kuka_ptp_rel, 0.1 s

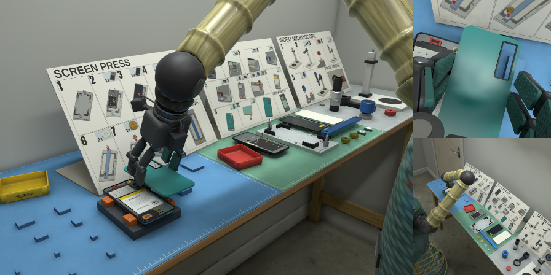R joints 141 23 47 124 97 60 108, 644 -60 922, 39 -15 -91, -36 -93 -1, 76. Torso joints 475. Base. Camera 250 504 1262, 40 -84 -37, -90 -43 0

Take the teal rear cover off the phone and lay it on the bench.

PTP_REL {A1 0.53, A2 1.63, A3 -1.10, A4 0.99, A5 -0.86, A6 -0.18, A7 -0.60}
GRIP(66.5)
